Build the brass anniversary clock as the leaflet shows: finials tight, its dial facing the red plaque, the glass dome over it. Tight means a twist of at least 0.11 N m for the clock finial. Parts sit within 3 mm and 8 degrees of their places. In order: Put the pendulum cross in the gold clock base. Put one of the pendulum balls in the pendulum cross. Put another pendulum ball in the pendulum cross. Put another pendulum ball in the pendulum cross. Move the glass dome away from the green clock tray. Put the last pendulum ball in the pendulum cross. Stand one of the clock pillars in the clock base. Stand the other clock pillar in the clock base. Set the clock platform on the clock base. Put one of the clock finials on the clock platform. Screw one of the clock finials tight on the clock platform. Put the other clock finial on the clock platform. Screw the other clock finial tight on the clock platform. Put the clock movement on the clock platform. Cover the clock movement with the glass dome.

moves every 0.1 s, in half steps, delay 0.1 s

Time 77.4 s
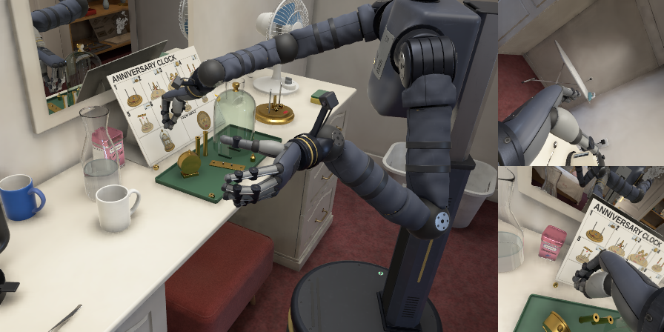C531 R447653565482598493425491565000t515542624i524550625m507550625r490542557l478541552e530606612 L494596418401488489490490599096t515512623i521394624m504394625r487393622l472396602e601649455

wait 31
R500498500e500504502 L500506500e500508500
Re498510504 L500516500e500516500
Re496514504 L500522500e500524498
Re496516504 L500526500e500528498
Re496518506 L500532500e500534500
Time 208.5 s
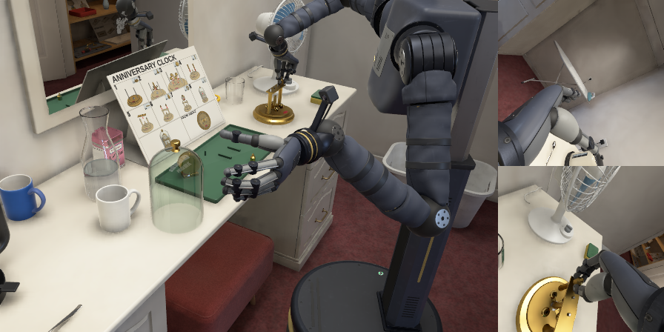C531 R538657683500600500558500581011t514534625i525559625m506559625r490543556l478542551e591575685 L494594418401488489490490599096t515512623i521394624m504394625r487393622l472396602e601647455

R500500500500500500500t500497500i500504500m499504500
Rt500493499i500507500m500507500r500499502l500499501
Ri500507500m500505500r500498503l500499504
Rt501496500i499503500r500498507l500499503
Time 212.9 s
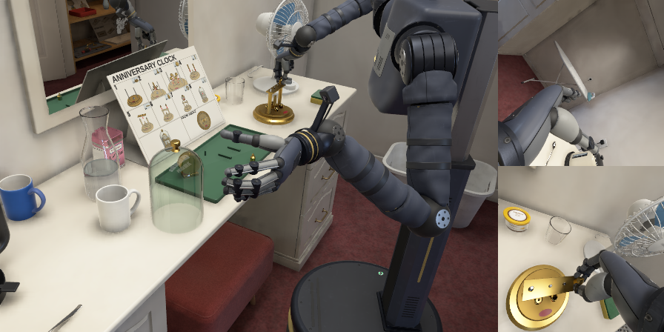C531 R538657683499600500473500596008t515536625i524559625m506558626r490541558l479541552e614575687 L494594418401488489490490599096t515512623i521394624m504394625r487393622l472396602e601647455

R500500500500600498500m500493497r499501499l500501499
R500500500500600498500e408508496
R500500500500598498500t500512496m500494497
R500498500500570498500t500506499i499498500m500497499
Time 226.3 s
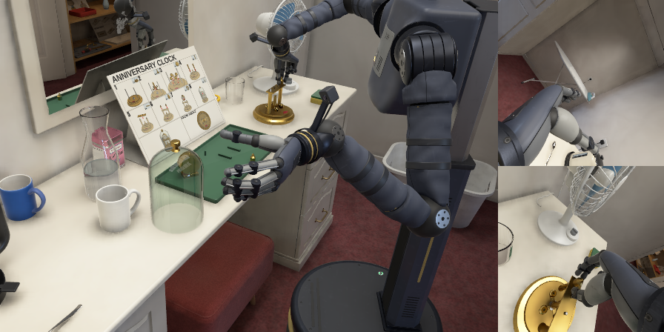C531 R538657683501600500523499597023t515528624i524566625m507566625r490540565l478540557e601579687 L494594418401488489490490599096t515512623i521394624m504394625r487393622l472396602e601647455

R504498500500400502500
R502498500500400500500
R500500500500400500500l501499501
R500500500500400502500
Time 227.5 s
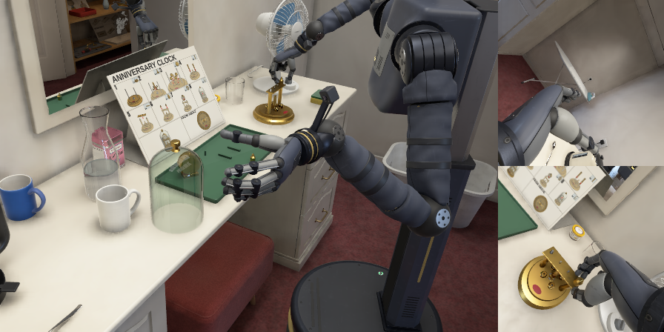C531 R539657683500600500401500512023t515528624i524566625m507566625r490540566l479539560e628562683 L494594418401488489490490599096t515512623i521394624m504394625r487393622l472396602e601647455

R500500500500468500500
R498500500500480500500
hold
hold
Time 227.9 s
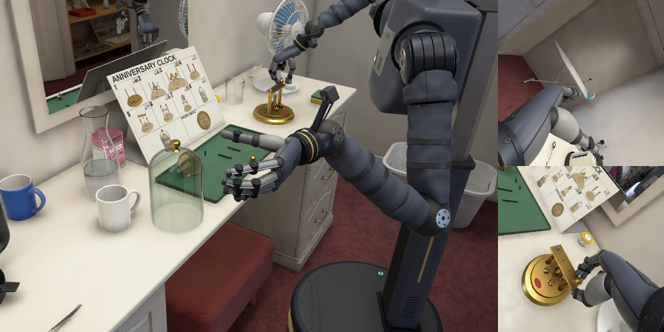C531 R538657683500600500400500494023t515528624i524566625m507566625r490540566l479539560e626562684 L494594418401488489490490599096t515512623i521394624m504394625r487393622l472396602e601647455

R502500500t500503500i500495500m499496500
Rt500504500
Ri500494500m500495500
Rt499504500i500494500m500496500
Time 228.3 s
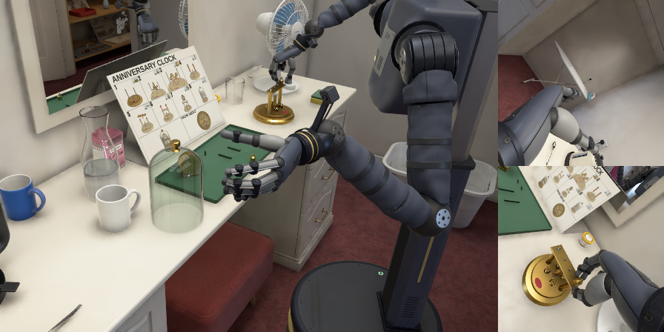C531 R538657683500600500400500494017t516531624i524562626m506563625r490540566l479539560e626562684 L494594418401488489490490599096t515512623i521394624m504394625r487393622l472396602e601647455

Rt499503500i500494500m500496500
Rt500504500i499499499m500495500
Rt500504500m501500500
Rt501504499i499495499m500499499
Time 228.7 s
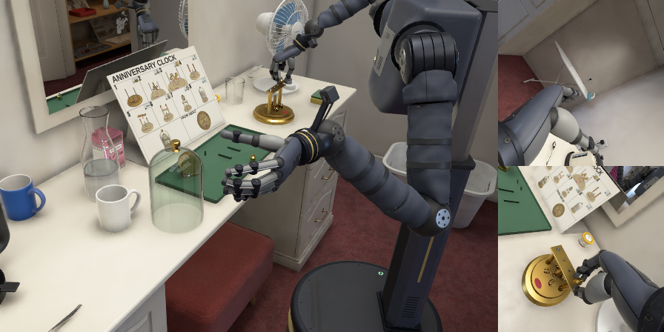C531 R538657683500600500400500494011t515533625i524560625m507560626r490540566l479539560e626562684 L494594418401488489490490599096t515512623i521394624m504394625r487393622l472396602e601647455

Rt501507498i499492499m500497498r500500497l500500498
Rt501507497i499491498m499495498l501500497
R500500500500502500500t501508497i499491497m499494498r500500497
R502500500500514500500r500500497l501501497
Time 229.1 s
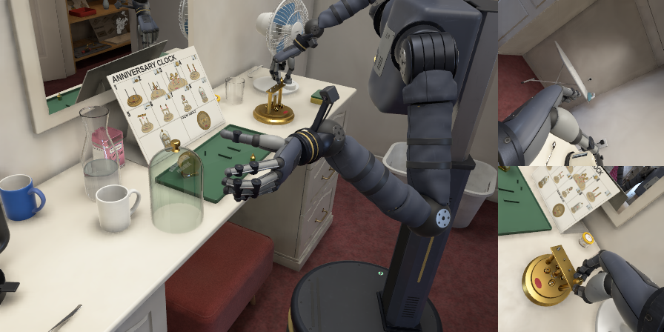C531 R538657683500600500400500494009t515534624i524558626m506559625r490540563l479539557e626562684 L494594418401488489490490599096t515512623i521394624m504394625r487393622l472396602e601647455

R502500500500526500500t501509498r500500497
R502500498500530500500t501510497i498493498r500500497l500500498
R502500498500532500500t501511497m500495498r500500497l500500498
R502500500500534500500t502512496i497492497m500494497l500500498
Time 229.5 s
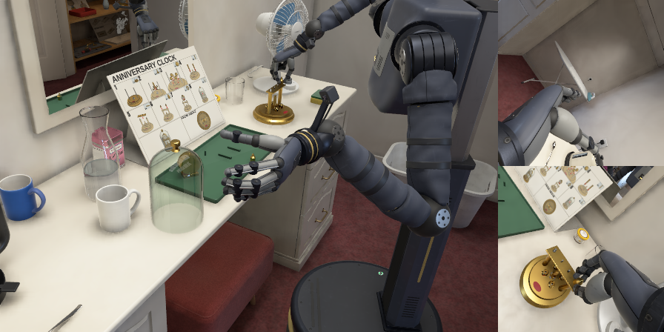C531 R538657683500600500401500515008t514535624i525557626m506559625r491540560l479539554e627562684 L494594418401488489490490599096t515512623i521394624m504394625r487393622l472396602e601647455

R502500500500536500500r500501497l500501498
R500500498500552500500t503511497l500501498
R500500500500570500500t503509497
R500498500500584500500t504511497r499501499l500501499
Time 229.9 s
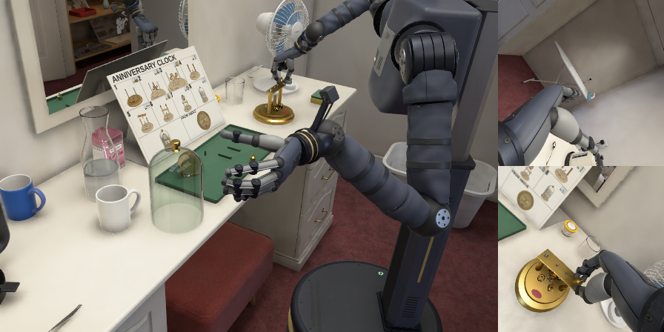C531 R538657683500600500411500545008t513535624i524557626m506559625r491541557l479541552e627567684 L494594418401488489490490599096t515512623i521394624m504394625r487393622l472396602e601647455

R500498500500594500500l500501499
R500500500500598500500r499501499
R500500500500600500500r500502499
R500498500500600498500
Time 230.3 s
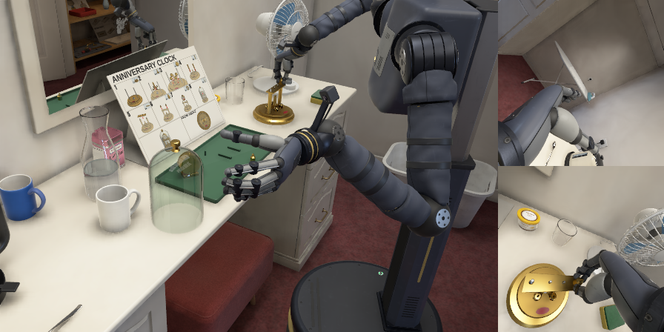C531 R538657683499600500460500592008t514535624i524558626m506558625r490541556l478542551e614574687 L494594418401488489490490599096t515512623i521394624m504394625r487393622l472396602e601647455

R500498500500600498500
R500500500500600498500
R500500500500600498500e422520493
R500498500500576498500t501506498i499496499m500498499
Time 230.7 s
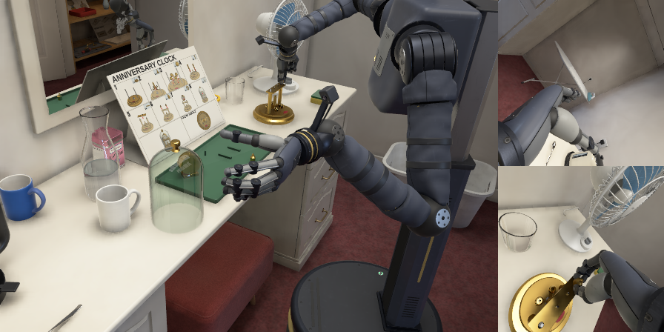C531 R538657683499600500534500594008t515535624i524557626m506558624r490543556l478542551e597580686 L494594418401488489490490599096t515512623i521394624m504394625r487393622l472396602e601647455

R500498500500536498500t499500500i500501500m500501500
Rt500498500i500502500m500502500
R502498500500502500500t501497500i500503500m500502500
Rt501496500i500503500m500504500
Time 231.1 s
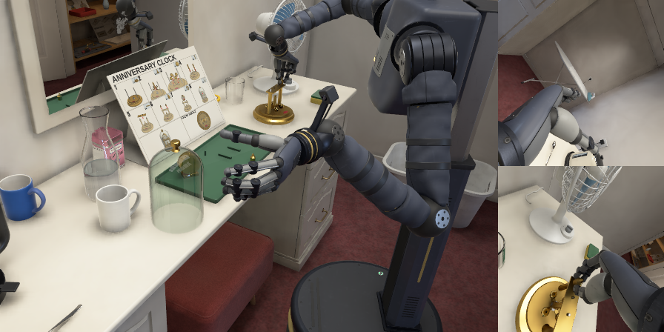C531 R538657683500600500557500582013t514532624i524560626m506560625r490543556l478542551e594581686 L494594418401488489490490599096t515512623i521394624m504394625r487393622l472396602e601647455

Rt501494500i500508500m500505500r500499502l500499501
Rt500496500i500506499m500505500r500497503l501497503
Rr500498506l500498505
Rr500499504
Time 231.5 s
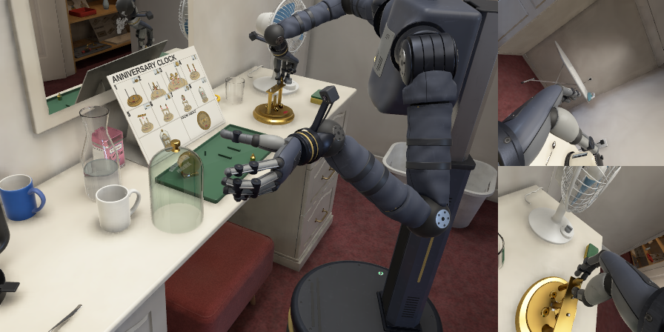C531 R538657683500600500557500582023t515527624i524566625m506566625r490540559l479539554e594581686 L494594418401488489490490599096t515512623i521394624m504394625r487393622l472396602e601647455

Rr500500503l500500502
R500500500500478500500r500500502l501500502
R502500500500438500500r500500502
R504500500500410500500r500500502
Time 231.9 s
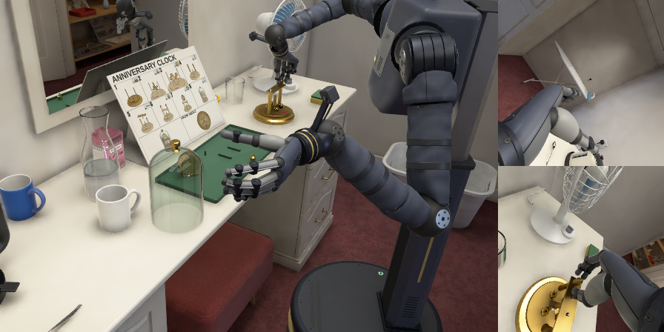C531 R538657683500600500546500589024t515527624i524567625m506566625r490540562l479539557e598580686 L494594418401488489490490599096t515512623i521394624m504394625r487393622l472396602e601647455

R504500498500402500500r500500502l500500502
R502500498500400502500r500500502
R500498500500400502500r500500502l500500502
R502498500500400500500
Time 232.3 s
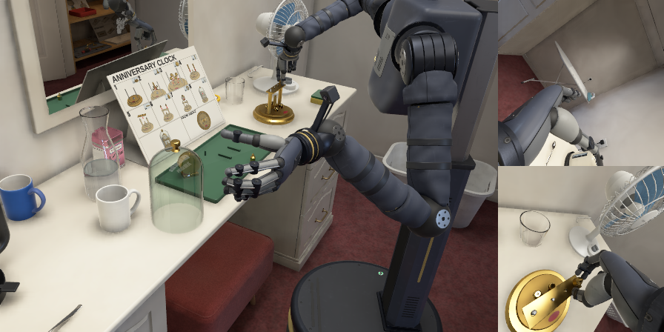C531 R538657683500600500475500597024t515527624i524567625m506566625r490540565l479539559e615574687 L494594418401488489490490599096t515512623i521394624m504394625r487393622l472396602e601647455

R502500500500400500500
R502500500500404502500
R502500502498412502500e545472488
R502500502498422502500
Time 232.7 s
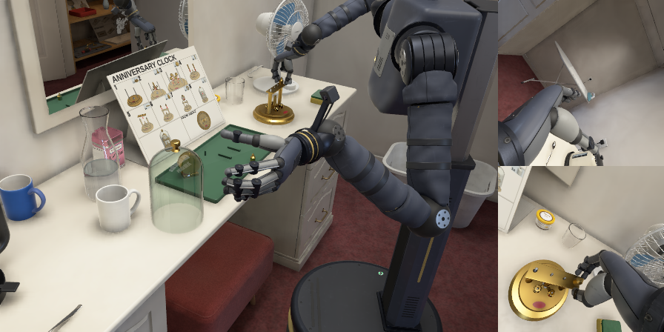C531 R539657683501600500417501556024t515527624i524567625m506566625r490540566l479539560e628567684 L494594418401488489490490599096t515512623i521394624m504394625r487393622l472396602e601647455

R498498502500440504500
R498498502500458502500
R500498502500466500500
R500498502500468500500
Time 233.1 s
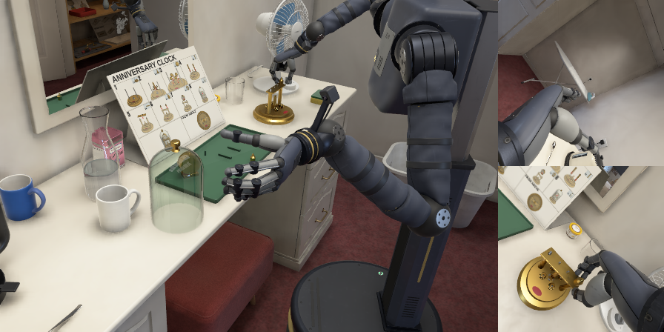C531 R539657683500600500401500515024t515527624i524567625m506566625r490540566l479539560e628563684 L494594418401488489490490599096t515512623i521394624m504394625r487393622l472396602e601647455

R500500502500468500500
R500500502500470502500
R498500500500480502500
hold
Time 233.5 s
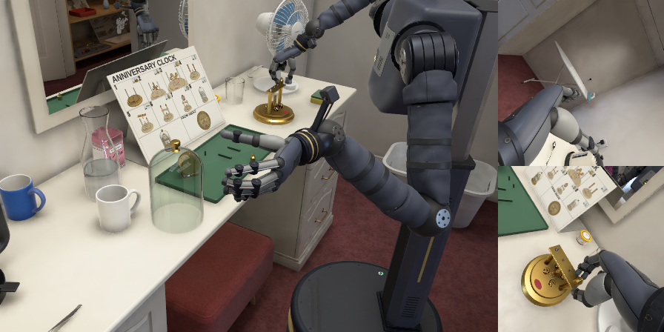C531 R539657683499600500400499496024t514527624i524567625m506566625r490540566l479539560e626560684 L494594418401488489490490599096t515512623i521394624m504394625r487393622l472396602e601647455

hold
Rt500502500i500499500m501499500
Rt500505500i500496500m501496500
hold
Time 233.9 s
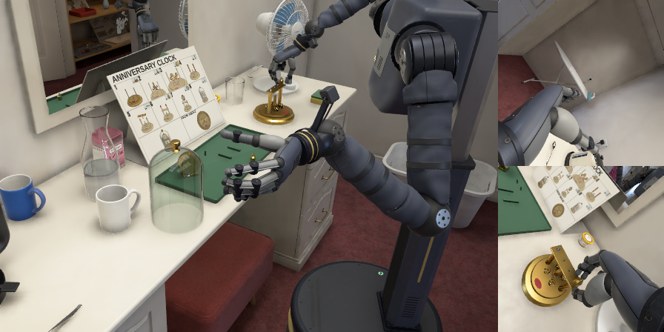C531 R538657683499600500400499494019t515530624i524565625m507564625r490540566l479539560e626561684 L494594418401488489490490599096t515512623i521394624m504394625r487393622l472396602e601647455

Rt500504500i500496500m500496500
Rt500504500i499496500m500496500
Rt500504500i500496500m500496500
Rt500504500i500496500m500496500
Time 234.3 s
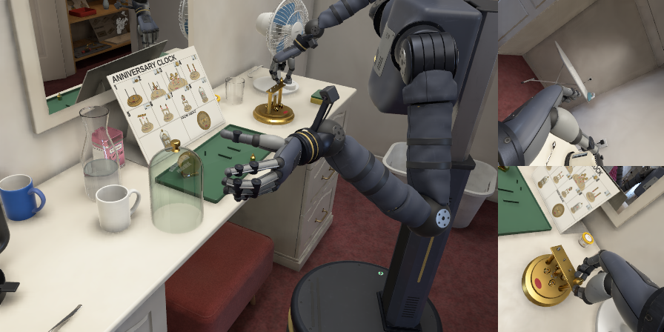C531 R538657683499600500400499494012t515533624i524561625m507560625r490540566l479539560e626561684 L494594418401488489490490599096t515512623i521394624m504394625r487393622l472396602e601647455

Rt500499500i500496500m500501500
Rt500502499i499500500m500499499
Rt501507497i499498499m499497498r500500499l500500499
Rt501511497i499497499m499495498r500500497l501500497
Rt501509498
R500498500500498500500r500500497
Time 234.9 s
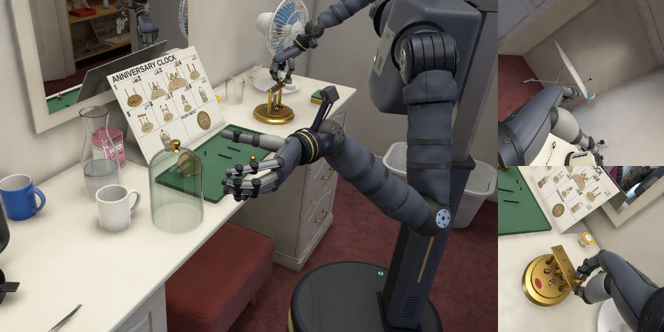C531 R538657683500600500400500494009t515535624i524559625m506560625r490540564l479539558e626561684 L494594418401488489490490599096t515512623i521394624m504394625r487393622l472396602e601647455

Rr500500497l501500497
hold
R500498500500502500500r500500497
R500500500500512500500r500500497l500500498
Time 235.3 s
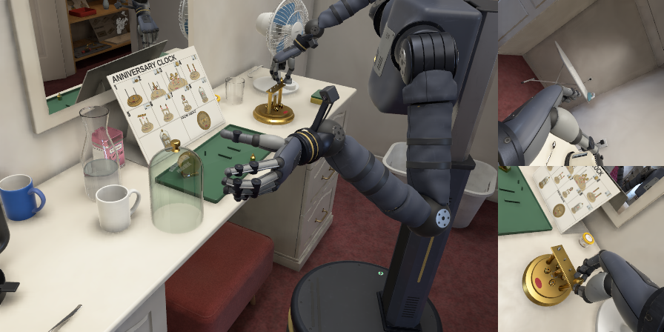C531 R538657683500600500400500494009t515535624i524559626m506560625r490540561l480539555e626561684 L494594418401488489490490599096t515512623i521394624m504394625r487393622l472396602e601647455

R500500500500524500500e506500499
R500498500500530500500
R500498500500532500500t500507498i499496498r499501498l500501499
R500500500500532500500
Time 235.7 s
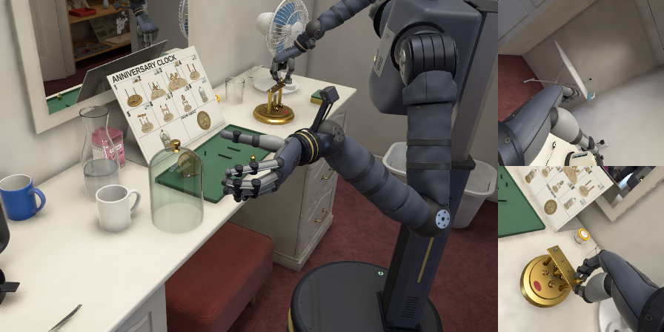C531 R539657683500600500401500514009t515536624i524559625m506560625r490540558l479539553e627562683 L494594418401488489490490599096t515512623i521394624m504394625r487393622l472396602e601647455

R500500500500532500500
R500500500500546500500r500501499l500501499
R500498500500566500500
R500498500500582500500
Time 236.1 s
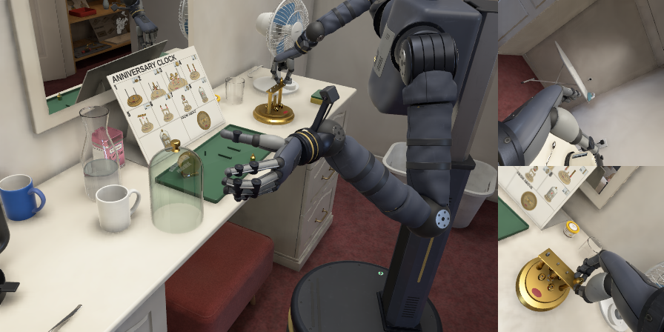C531 R538657683500600500409500541009t514536624i524559625m506560625r490541557l478541552e628566684 L494594418401488489490490599096t515512623i521394624m504394625r487393622l472396602e601647455

R498498500500592500500t501508498i499495499r500502499l500501499
R498498500500598500500t501510497m500495498
R498498500500600500500t502511496i499494498m500494498
R500500500500600498500t502512496
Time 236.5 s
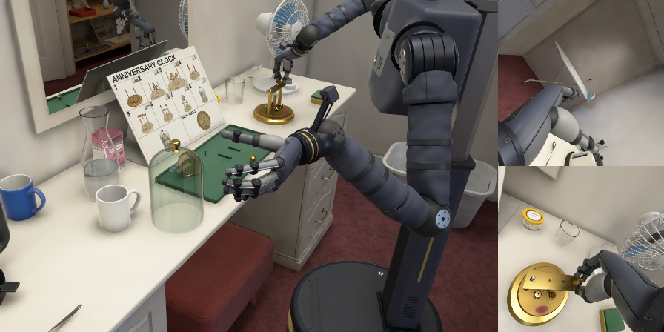C531 R538657683499600500456500590009t514535624i524559625m506559625r490543556l478542551e616574686 L494594418401488489490490599096t515512623i521394624m504394625r487393622l472396602e601647455

R500500500500600498500
R500498500500600498500m500495498
R500498500500600498500e420524493
R500498500500588498500t501508498i499497499m500497499
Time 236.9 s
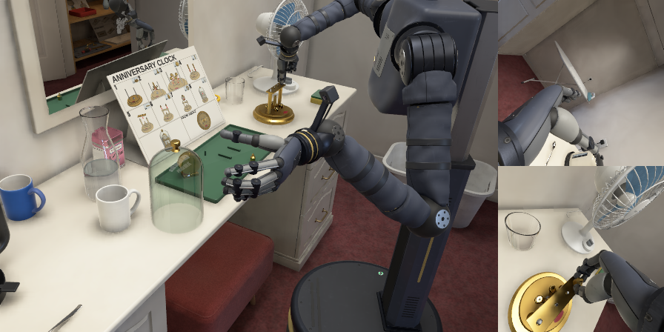C531 R538657683499600500537500593008t514535624i524559625m506559625r490543556l478542551e598580686 L494594418401488489490490599096t515512623i521394624m504394625r487393622l472396602e601647455

R500498500500550498500t500502500i500499500m500499500
Rt500499500i500501500m500501500
Rt500498500i500502500m500502500
R502500500t501497500i500504500m500504500
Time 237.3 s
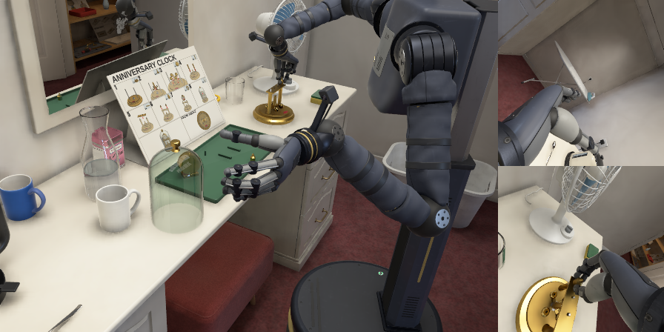C531 R538657683500600500557500582012t513533625i524560625m506560625r490543556l478542551e594582685 L494594418401488489490490599096t515512623i521394624m504394625r487393622l472396602e601647455

Rt501495500i500506500m500505500r500499501l500500501
Rt501495500m500505500r500498504l500498504
Rl501497504
Rr500499507l500499504
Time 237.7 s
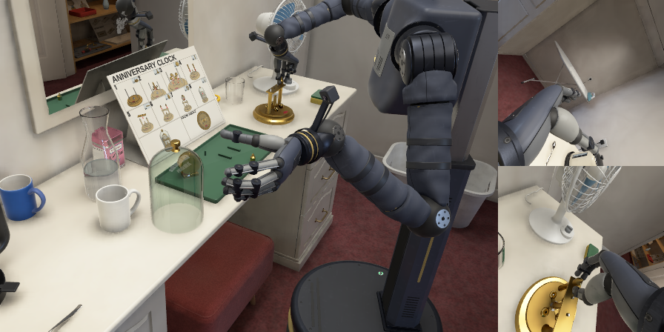C531 R538657683500600500556500583023t514528625i524566625m506566625r490541559l478540554e594582686 L494594418401488489490490599096t515512623i521394624m504394625r487393622l472396602e601647455

Rr500499505l500500502
R500500500500488500500r500499504l500500502
R500500500500452500500r500500502
R502500498500418500500r500500502l501500502
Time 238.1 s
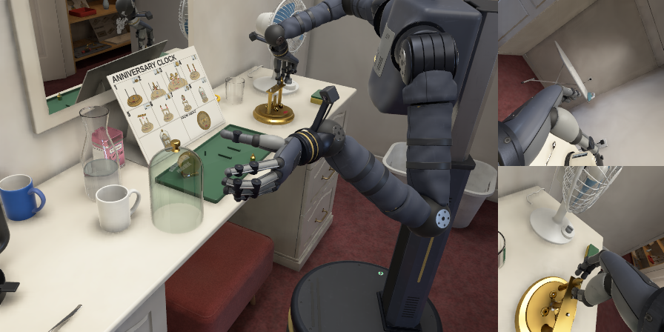C531 R538657683500600500549500587024t514528624i524566625m506566625r490540564l478540556e597581686 L494594418401488489490490599096t515512623i521394624m504394625r487393622l472396602e601647455

R504498498500402500500
R504498498500400502500l500500502
R502500498500400502500
R502500500500400500500
